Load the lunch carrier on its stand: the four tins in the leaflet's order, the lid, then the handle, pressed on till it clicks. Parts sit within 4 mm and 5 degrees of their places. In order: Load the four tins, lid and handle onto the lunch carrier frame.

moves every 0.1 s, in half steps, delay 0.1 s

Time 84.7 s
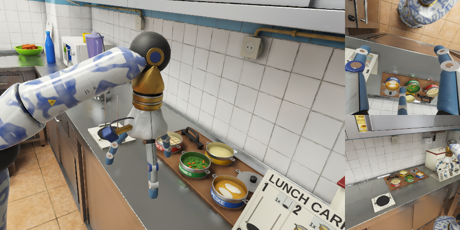C524 R492583362500600500467500594142t500418647i571541647m429541647e426563339

hold
R500496500
R500490500e500490500
R500480500e498478499
R500470500e498468499
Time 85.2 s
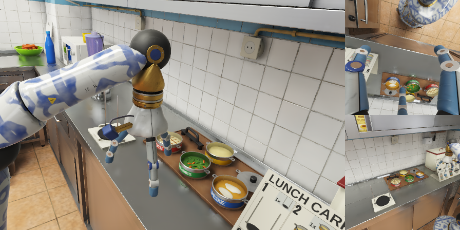C524 R492582362500600500467500594142t500418647i571541647m429541647e426562339

R500462500e500462500
R500452500e503460503
R500448500e506460502
R501452498e504460501
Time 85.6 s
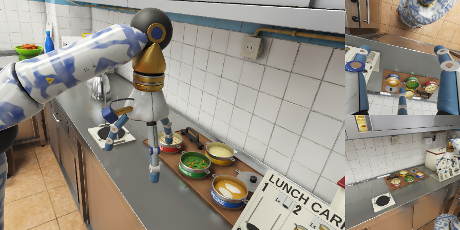C524 R492572362500600500467500594142t500418647i571541647m429541647e426554339

R501456498e500458500
R500458500e499458502
R500458500e498458499
R500458500e498458499
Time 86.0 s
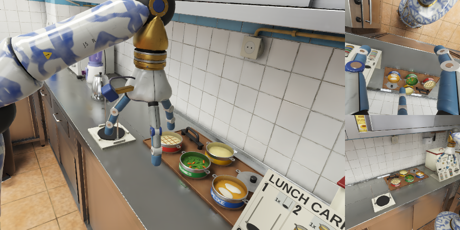C524 R492563362500600500467500594142t500418647i571541647m429541647e427545340

R498456499e498458499
R499456502e498458499
R500456500e500458500
R500456500e499458502
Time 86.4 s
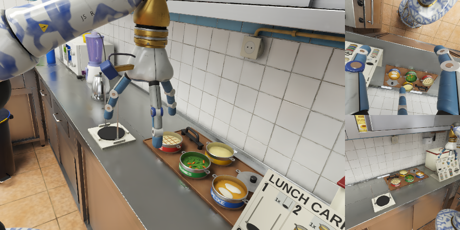C524 R492553362500600500467500594142t500418647i571541647m429541647e427536339

R500456500e500456500
R500456500e500456500
R501456498e500456500
R500456500e500456500
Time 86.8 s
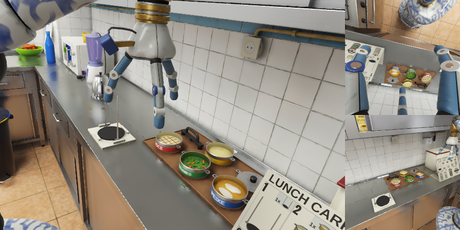C524 R492544362500600500467500594142t500418647i571541647m429541647e427526340

R500456500e500458500
R500456500e500458500
R500456500e500458500
R500458500e500458500
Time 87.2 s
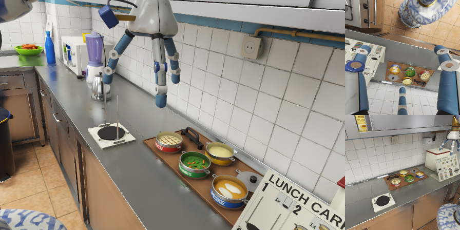C524 R492534362500600500467500594142t500418647i571541647m429541647e427516340

R500464500e497458497
R501472498e491458495
R501482498e494472498
hold
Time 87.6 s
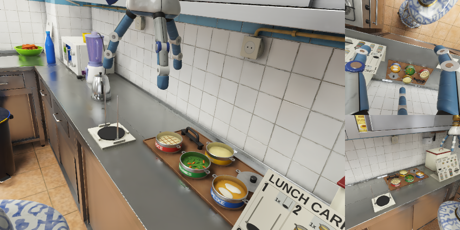C524 R492527362500600500467500594142t500418647i571541647m429541647e426507339

hold
R500498500
hold
hold
hold
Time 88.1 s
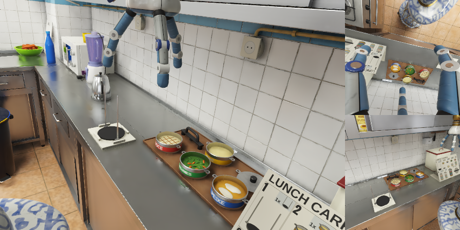C524 R492527362500600500467500594142t500418647i571541647m429541647e426506339

B505502505
B513506513
B521510522
B528513530
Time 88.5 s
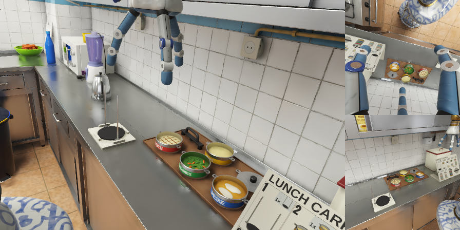C524 R494526367500600500464500593142t500418647i571541647m429541647e427506342

B534516537
B538519542
B541520544
B541520544
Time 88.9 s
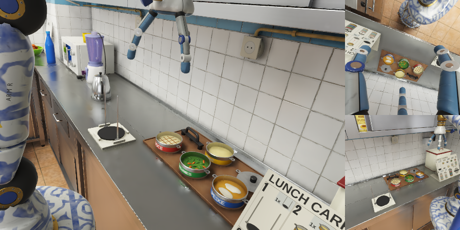C524 R501527391500600500454500589142t500418647i571541647m429541647e437506356

B539519541
B535517537
B529514531
B522511523
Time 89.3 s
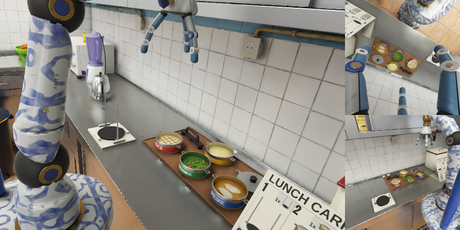C524 R505527416500600500443500582142t500418647i571541647m429541647e446506374

B513506514
hold
hold
hold
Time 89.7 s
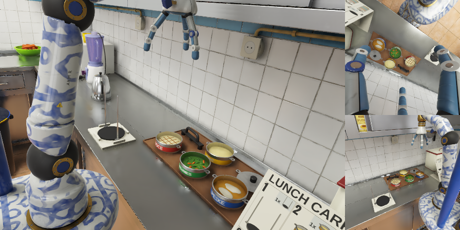C524 R505527423500600500441500580142t500418647i571541647m429541647e449506382

hold
hold
hold
E498504
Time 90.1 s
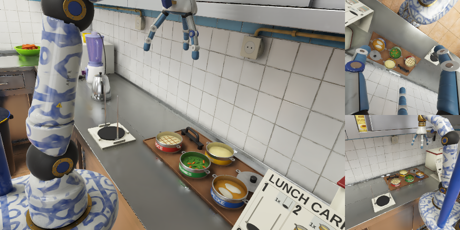C524 R505527423500600500441500580142t500418647i571541647m429541647e449506381

E490524
E479552
E470575
E468578
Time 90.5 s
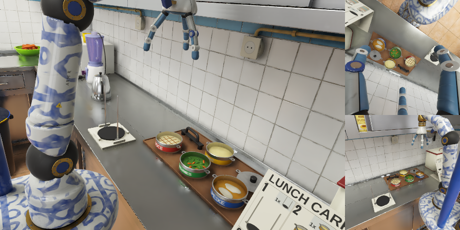C524 R505527423500600500441500580142t500418647i571541647m429541647e449506381

E476559
hold
hold
hold
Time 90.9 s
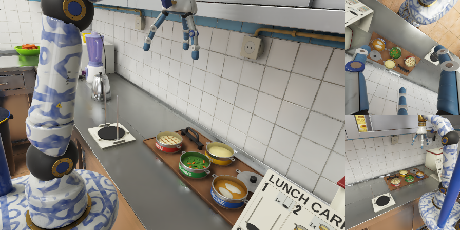C524 R505527423500600500441500580142t500418647i571541647m429541647e449506381

hold
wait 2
R503520503500502500500t500501500i499500500m501500500
R505542506500506500500t500503500i498499500m502499500
R508548506501518501500t500511504i486492505m514492505
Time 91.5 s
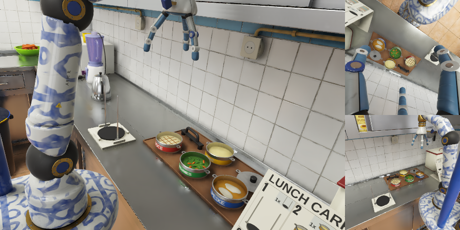C524 R505528423500600500441500581142t500418647i571541647m429541647e448506381

R509550508503530500500t500502500i499499500m501499500
R511560509503540500500t500506501i492495502m508495502
R511568512503548500500t500518503i475486503m525486503
R513572512504552502500t500499499i502501499m498501499
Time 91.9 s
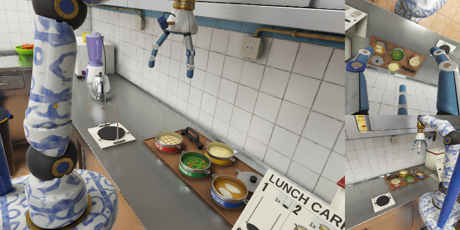C524 R507540425499600501459499591133t500424648i564537649m436537649e446505379

R513572512504552502500t500509501i489493501m511493501
R515570514504552499500t500488496i516509495m484509495
R516570515504552499500
R519570515504552499500
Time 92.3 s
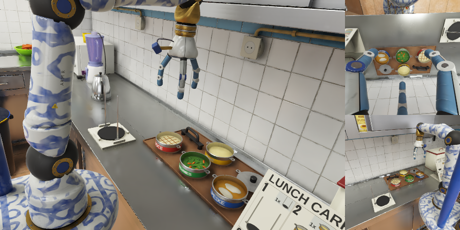C524 R510556428500600504498496600112t500433649i554531650m446531650e445505378

R520570517504552499500
R526570523503552497500
R532574527503552497500
R546580537503550497500
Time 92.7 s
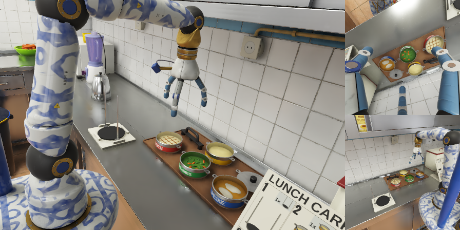C524 R515572432502600506537494593137t500423647i566538647m434538647e448506381

R557586546503548497500
R565584555503544497500
R570580558504538496500
R573578558504528496500
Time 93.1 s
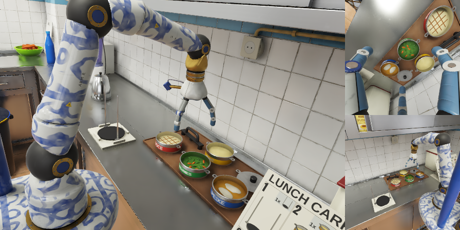C524 R527591441505600506568493573138t500423646i567538647m433538647e458510392

R576576561503520497500
R579572561502512496500
R578570564502508496500
R578570564503506497500
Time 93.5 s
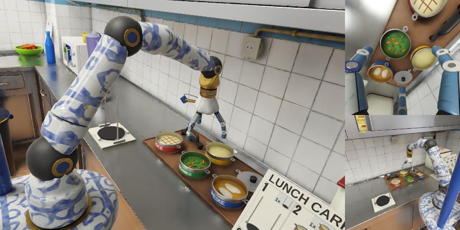C524 R543607454507600506579491561138t500423646i567538647m433538647e474522407

R579568561501506499500
R570558555503504497500
R557548546503502497500
R541532534
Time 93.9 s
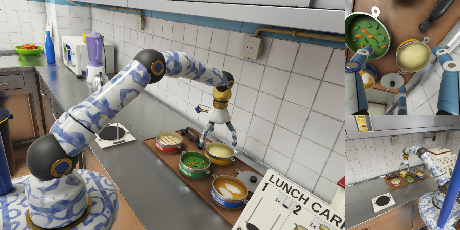C524 R559622467507600505582491556138t500423646i567538647m433538647e489542418

R526520523501500499500
R512510511
hold
hold
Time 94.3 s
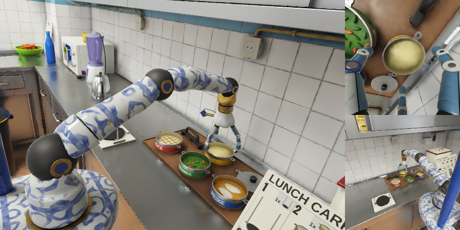C524 R565627472507600506583491555138t500423646i567538647m433538647e495554421

R500498500500500497500
hold
R500498500500500500500
hold
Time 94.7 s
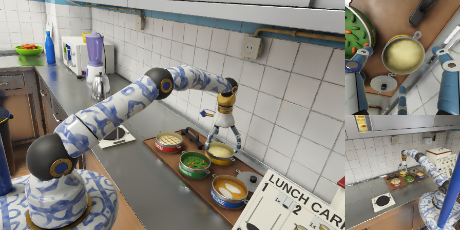C524 R565627472509599506583489555138t500423646i567538647m433538647e494553421

hold
R507522505500498500500
R511542509500494500500
R509552508
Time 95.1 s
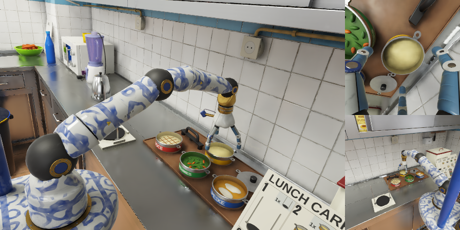C524 R566629473508599506582490556138t500423646i567538647m433538647e495555422

R504550502
R500542500
R500532500
R500516500
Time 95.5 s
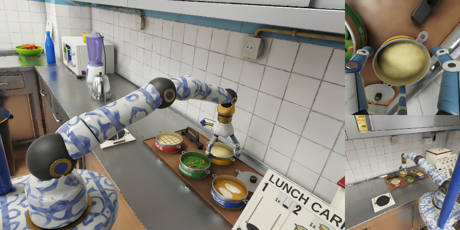C524 R567639473508599506581490558138t500423646i567538647m433538647e497561423

hold
hold
hold
hold
hold
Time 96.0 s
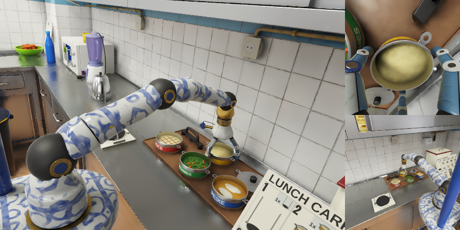C524 R567641473508599506581490558138t500423646i567538647m433538647e497561423

R500498503
hold
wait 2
Rt500507500i495497500m505497500
Rt500513500i490495500m510495500
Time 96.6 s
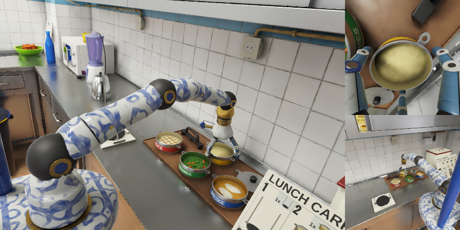C524 R567641474508599506581490558138t500423646i566538647m433538647e497562423

Rt500512500i490494500m510494500
Rt500505500i494497500m506497500
Rt500501502i494496502m507496502
Rt500511503i482489503m519489503
Rt500522503i470482501m530482501
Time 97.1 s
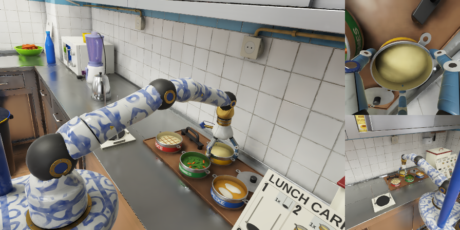C524 R567641474508599506581490558121t500431647i559534647m441535646e497562423

Rt500523501m530482500
R499484499i471484500
R499456499
R487426504
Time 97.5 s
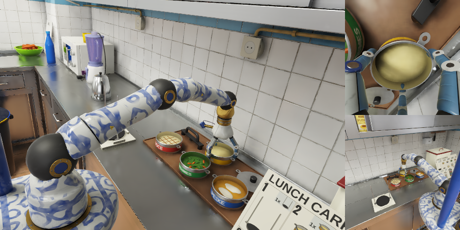C524 R567640474508599506581490558118t500432648i558533648m442534647e497561423

R466406507m529482500
R441404512
R420414518
R405426523e425422503
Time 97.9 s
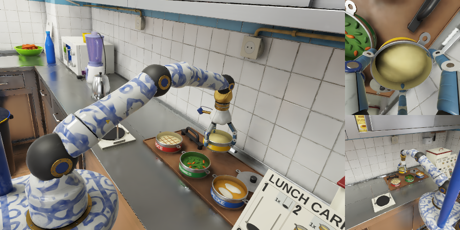C524 R560623475509599507581489558118t500432648i557533648m442534647e491548422

R398434524
R394438525
R394442525
R392446526t500521501m529481500
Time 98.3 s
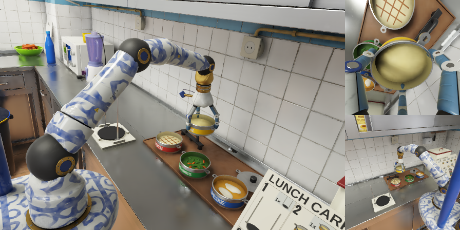C524 R539608481509599507581489558118t500432648i557533648m442534647e474532421

R389450526
R389450526
R391450528
R392450529
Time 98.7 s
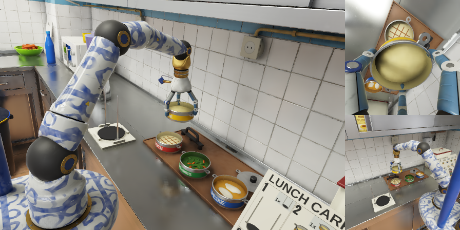C524 R515597486509599507581489558118t500432648i557533648m442533647e460523418

R391450528
R392448529
R392448529
R392454529
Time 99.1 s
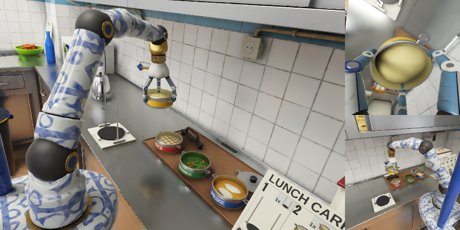C524 R491586493509599506581489558118t500432648i557533648m442533648e450518415

R391458531
R388466530
R385474530
R388488530
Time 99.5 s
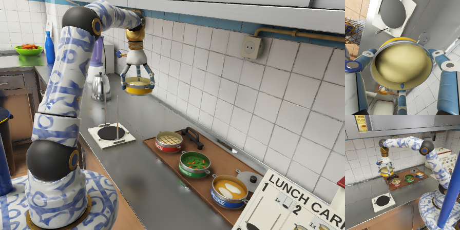C524 R467578499509599506581489558118t500432648i557533648m442533648e442517416

R392500529i472483499m529480499
R409510525
R432514517
R460508509
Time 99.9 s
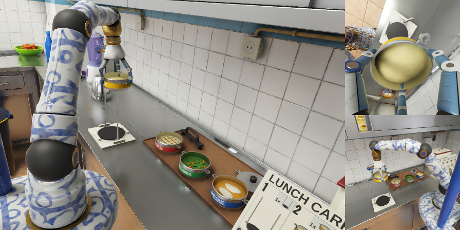C524 R444577505509599506581489558118t500432648i557533648m441533647e434520420

R484502503
hold
R501498499
hold
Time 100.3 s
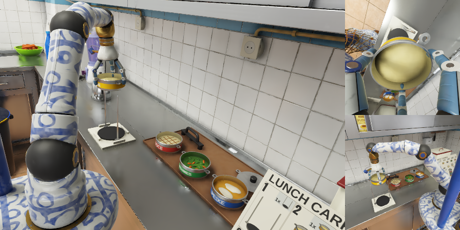C524 R439579507509599506581490558118t500432647i557533648m441533647e432521421

R500510500
R499532501500498500500i473483500m529481500
R497548503
R497552500
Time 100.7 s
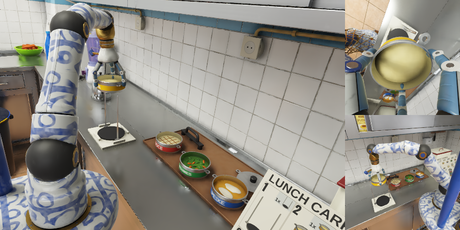C524 R439582507508599506581490558118t500432647i557533648m441533647e432521421

R499544499
R500530497
R501522499
R500518500
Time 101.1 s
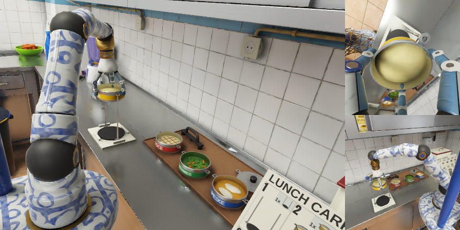C524 R438592507508599506581490558118t500431647i557532648m441533648e432521422

R500514500
hold
hold
hold
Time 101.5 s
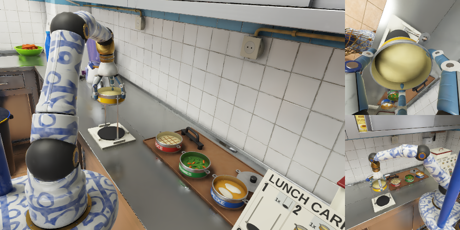C524 R438596507508599506581490558118t500431647i557532648m441533648e432522422

R500522497t499522501i474482499
R500550497
R500572500
R500582500
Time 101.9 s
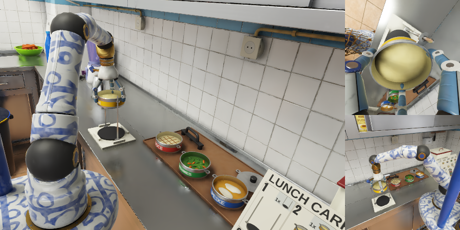C524 R438601507508599506581490558118t500431647i557532648m442532648e432522423

R500586500
R501586499e490522525
R501584499
R499580499
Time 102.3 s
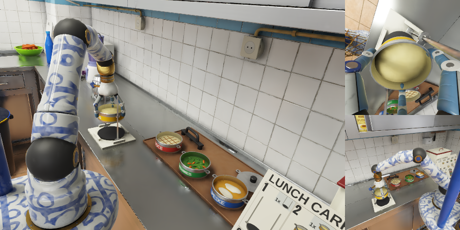C524 R438620507508599506581490558118t500431647i557532648m442532648e431526428

R499562499
R499544499t499523502m528480500
R500528500
R501520499
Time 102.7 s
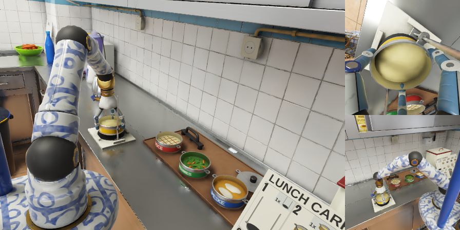C524 R438635507508599506581490558118t500431647i557531648m442532648e430531433

hold
R499500499
hold
hold
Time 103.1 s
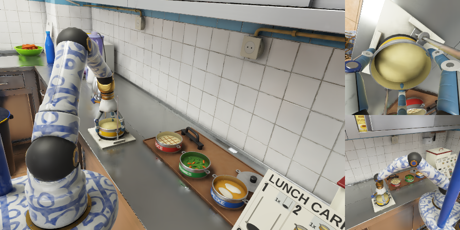C524 R438638507508599506580489558119t500430647i557532648m442532648e430532434

R499502499t499518502i480488501m521485501
Rt500506501i493496501m507495501
Rt500499500i501500500m499500500
R501502499t500498500i501500500m499500500
Rt500498500i501500500m499500500
Rt500498500i502501500m498501500
R500500500t500494500i505503501m495503501
Ri507505500m494505500
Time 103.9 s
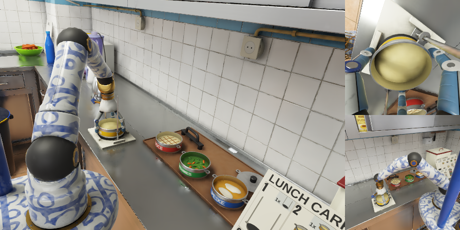C524 R438638507508599506580490558125t500427647i561533647m439534648e430532434

Rt500497499i505504499
Rm499502499
hold
hold
R500468500i500501500
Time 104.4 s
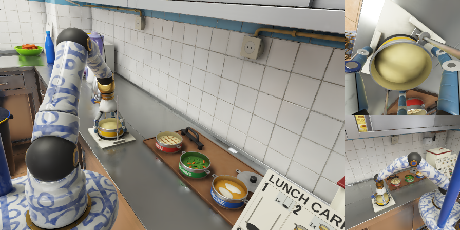C524 R438638507508599506580490558137t500423646i566538647m434538647e430532434

R500434500
R499404499
R500386500
R501378499
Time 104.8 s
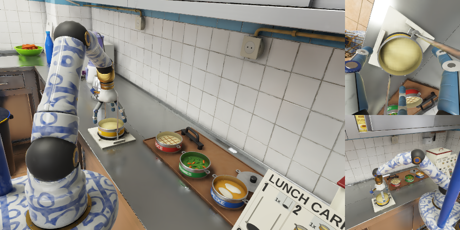C524 R438622507508599507580489558137t500423646i566538647m434538647e430528429

R501376499
R506386498
R513402491
R537422472
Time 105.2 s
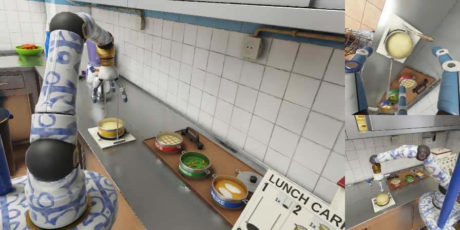C524 R439597506508599507580489559137t500423646i566539647m434538647e432521422

R564438454499500501500
R586458437
R598478429497502503500
R601492426
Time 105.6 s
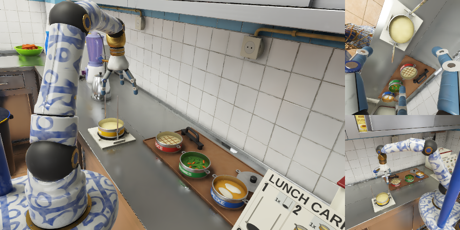C524 R454585496507600507580490559137t500423646i566539647m434538647e436515413

R602504425496502501500
R601512424496502501500
R599518425497502503500
R599524428497502503500
